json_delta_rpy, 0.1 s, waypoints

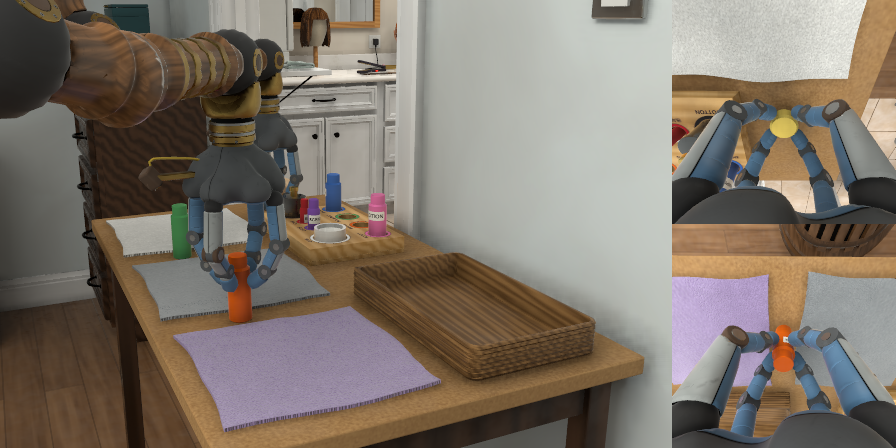R 437 -261 68, 0 0 -100, 70 71 0, 26, tips 0 -23 178, 22 -1 179, 0 23 179, -24 0 178. L 655 235 39, 0 0 -100, -71 70 0, 37, tips 0 28 179, 28 0 179, 0 -28 179, -28 0 179. Base. Camera 161 -1191 408, 40 88 -27, 91 -42 0

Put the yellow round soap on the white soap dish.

{"right": {"position": {"x": 0.1, "y": 0.1, "z": 0.0}, "rotation": {"roll": 0.0, "pitch": -0.1, "yaw": 0.0}, "grip": 0.06, "thumb": {"thumb_x": 0.0, "thumb_y": 9.1, "thumb_z": -4.8}, "index": {"index_x": -14.9, "index_y": 1.0, "index_z": -7.9}, "middle": {"middle_x": -0.1, "middle_y": -14.9, "middle_z": -8.0}, "ring": {"ring_x": 14.8, "ring_y": -0.1, "ring_z": -7.8}}, "left": {"position": {"x": 0.1, "y": 0.5, "z": 53.7}, "grip": 0.11, "thumb": {"thumb_x": 0.0, "thumb_y": -8.4, "thumb_z": -3.7}, "index": {"index_x": -10.1, "index_y": 0.1, "index_z": -4.0}, "middle": {"middle_x": 0.0, "middle_y": 12.9, "middle_z": -5.5}, "ring": {"ring_x": 11.5, "ring_y": 0.0, "ring_z": -5.0}}, "base": {"forward": -0.9, "left": 0.5, "turn_left": 0.0}}
